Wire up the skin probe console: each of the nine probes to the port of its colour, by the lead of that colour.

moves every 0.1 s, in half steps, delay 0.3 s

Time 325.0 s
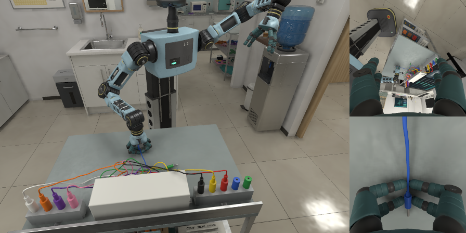C534 R457680430501600500407501463001t519492609i519510609m481514609r481486609e409623490 L605562492467591476558500418112t519566631i519434631m481434631r481566631e607535575

Rt500510490i500484486m500483487r500517487
Rt500516483i500477475m500476476r500523477
Rt500517483i500476473m500476475r500523476
Ri500477475m500477476
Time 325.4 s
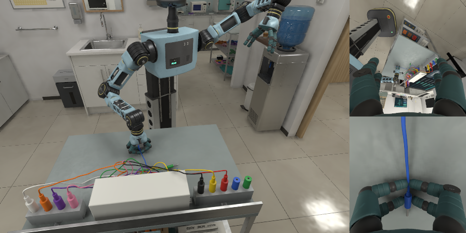C534 R457680430501600500407501463000t519493609i519509609m481513609r481487608e409623490 L605562492467591476558500418112t519566631i519434631m481434631r481566631e607535575

R498492500t500514487i500480478m500478477r500522478
R500476500498500500500
R507452491485500496500
R522430481466502489500e487490524
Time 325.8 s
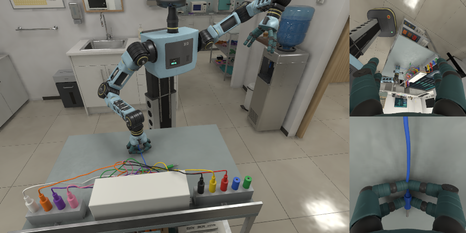C534 R457681430501600500407501463000t519496606i519506606m481511607r481489606e409623490 L605562492467591476558500418112t519566631i519434631m481434631r481566631e607535575

R543416462447506483500e492496533
R563410445434508477500e502506532
R581410430430508475500e517518520
R591414425430506473500e529526506
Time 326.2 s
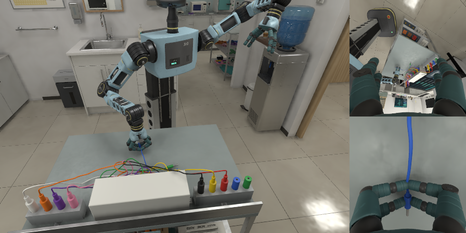C534 R460671427505599485407499464000t519496606i519506606m481511607r481489606e408622493 L605562491467591477558500418112t519566631i519434631m481434631r481566631e607535575

R598418422432506475500e541532490
R600420422436506476500
R604420423439506480500
R607422425443506482500
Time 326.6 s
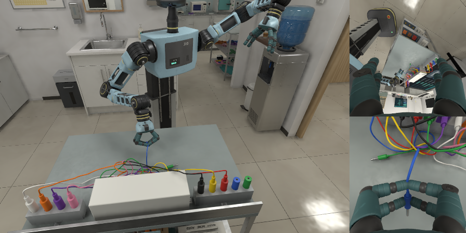C534 R473658415515586452405499468000t518496606i519506606m481511607r481489606e410624495 L605562492467591477558500418112t519566631i519434631m481434631r481566631e607535575

R609422426445506483500e585540454
R609420428449506485500e590534447
R611418430452506486500e597528444
R612418434454506488500e607522445
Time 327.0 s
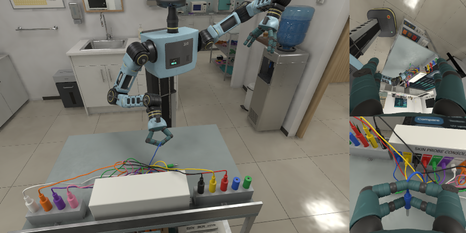C534 R492643400522560423404500473000t518496606i519506606m481511607r481489606e424633488 L605562491467591477558500418112t519566631i519434631m481434631r481566631e607535575

R614418436458506490500e613514444
R617416439460506491500e617502443
R617414443465506493500e621490443
R618412447467508494500e623478443
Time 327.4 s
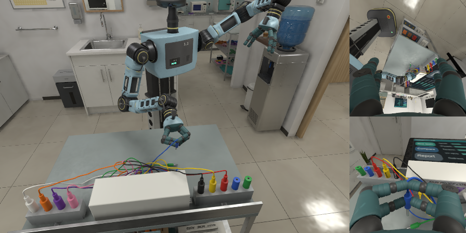C534 R511629387521536409403499477000t518496606i519506606m481511607r481489606e442637479 L605562491467591477558500418112t519566631i519434631m481434631r481566631e607535576

R618410451471508496500e623468443
R619408453473508498500e626454444
R619408457477508497500e624442447
R620406461482508498500e622426451
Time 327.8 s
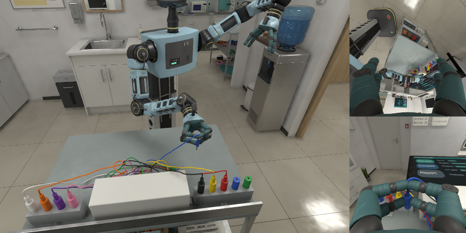C534 R528616379518520404402499482000t518496606i519506606m481511607r481489606e457636472 L605562491467591476558500418112t519566631i519434631m481434631r481566631e607535576

R614408466483508496500
R609410469485508496500
R584430466489506495500
R553458462491502495500
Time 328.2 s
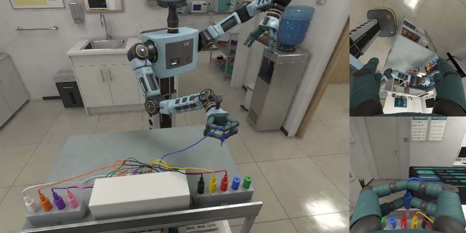C534 R550599370511506401401498489000t518496606i519506606m481511607r481489606e483624461 L605562491467591476558500418112t519566631i519434631m481434631r481566631e607535576

R523484464
hold
R498500488
hold
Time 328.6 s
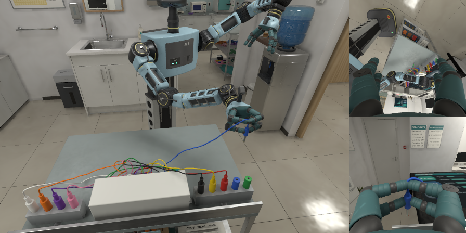C534 R562590364508500400400500492000t519496606i519506606m481511607r481489606e494612457 L606562492467591476558500418112t519566631i519434631m481434631r481566631e607535576

R498498500
hold
hold
hold
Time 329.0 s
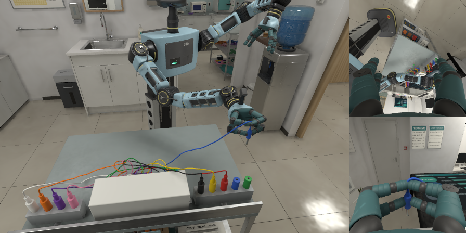C534 R562591362509500400400501491000t518496606i519506606m481511607r481489606e494611456 L605562492467591476558500418112t519566631i519434631m481434631r481566631e607535576

R496502501 L496502501
R496510501e499508496 L496510501e501512496
R496524503e501522496 L496524501e501526496
R496540501e502538498 L496540501e499542496
R496552501e502548500 L496554501e501552496
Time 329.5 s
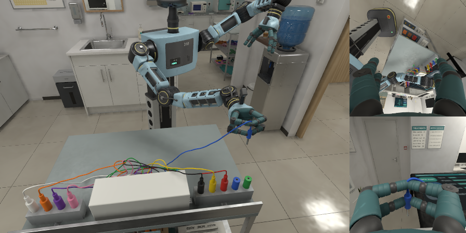C534 R563591362509500400400501491000t518496606i519506606m481511607r481489606e494611456 L605562492467591476558500418112t519566631i519434631m481434631r481566631e607535576

R496562501e500554500 L496562501e502556498
R496562501e500554500 L496562501e502558498
R496558501e502552500 L496558501e502556498
R496554501e502550500 L496554503e501554496
